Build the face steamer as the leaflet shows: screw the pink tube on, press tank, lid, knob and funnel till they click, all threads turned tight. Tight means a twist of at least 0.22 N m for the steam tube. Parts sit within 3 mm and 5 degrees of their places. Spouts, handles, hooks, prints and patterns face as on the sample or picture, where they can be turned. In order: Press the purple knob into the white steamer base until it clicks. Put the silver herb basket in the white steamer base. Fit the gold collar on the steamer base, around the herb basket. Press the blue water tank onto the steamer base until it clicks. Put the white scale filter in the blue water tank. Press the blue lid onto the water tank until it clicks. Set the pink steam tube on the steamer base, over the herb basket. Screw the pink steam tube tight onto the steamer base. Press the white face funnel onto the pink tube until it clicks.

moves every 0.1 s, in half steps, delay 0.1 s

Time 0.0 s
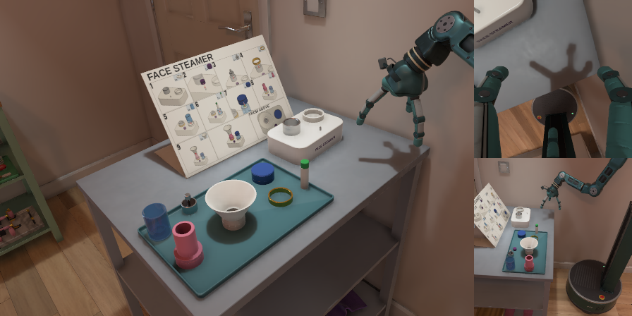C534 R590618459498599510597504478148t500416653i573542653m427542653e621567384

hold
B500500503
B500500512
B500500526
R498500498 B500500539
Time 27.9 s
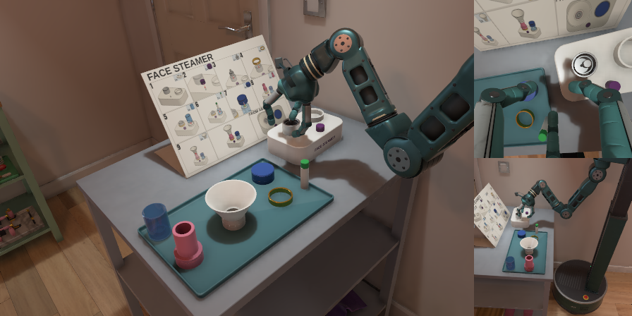C534 R522616459474594523596526503070t500457652i537521653m462522652e582612406

R476520401488496494500
R478524411482496484500
R479526425478498476500
R480536437477498470500
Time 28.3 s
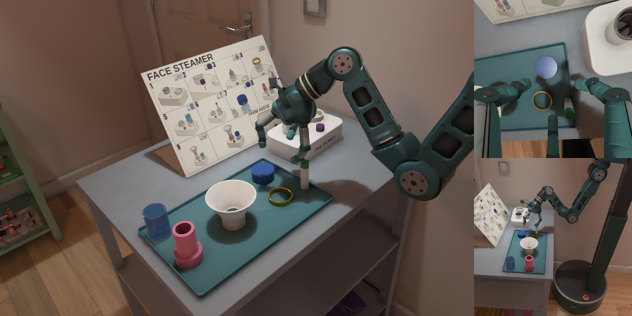C534 R517620438480597513598519503078t500453652i541524652m459524652e580613399

R482548447479498470500
R489550461487500478500
R495542479493500487500
R498528492
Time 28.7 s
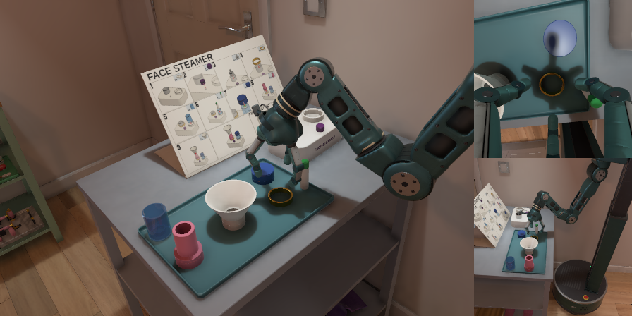C534 R514630428499600501600501502078t500453652i541524652m459524652e576612397

hold
R500502500
hold
R500500500t500501500i499499500m501499500
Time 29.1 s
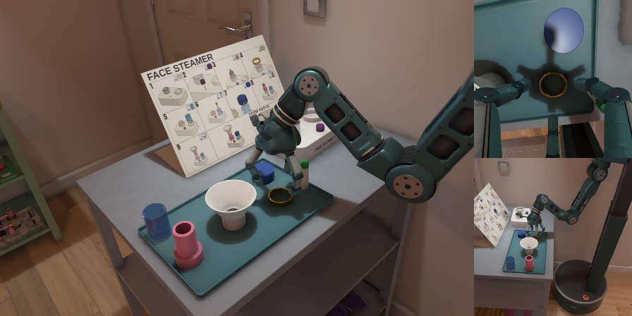C534 R514633427500600500600500502078t500453652i541524652m459524652e576613397

R500514500t500505500i496498500m504498500
R500534500
R502544500t500505500i496498500m504498500
R502538500t500505500i496498500m504498500
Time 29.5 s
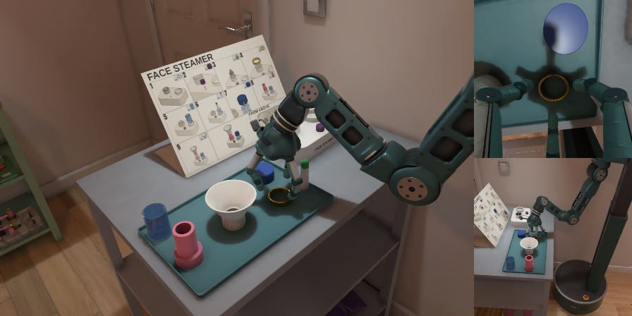C534 R514639427500600500600500502070t500457652i538522652m462522652e579614395

R500528500t500505500i496498500m504498500
R500520500t500505500i496498500m504498500
R500512500t500505500i496497500m504498500
R500508500t500505500i496497500m504498500
